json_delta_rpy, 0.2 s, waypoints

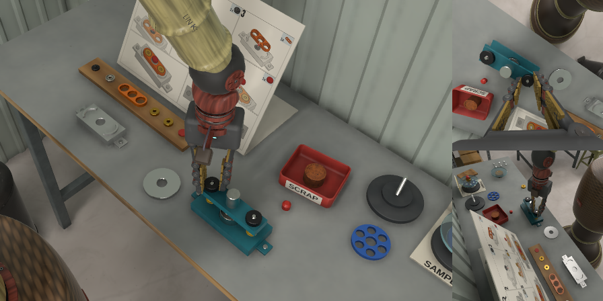R 490 75 87, 0 0 -100, -75 67 0, 28. Camera 176 -401 867, 37 52 -77, 84 -54 4

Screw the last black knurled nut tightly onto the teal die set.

{"arm": {"position": {"x": 0.2, "y": 1.3, "z": 1.0}, "rotation": {"roll": 0.1, "pitch": -0.2, "yaw": -29.5}, "grip": 0.16}}
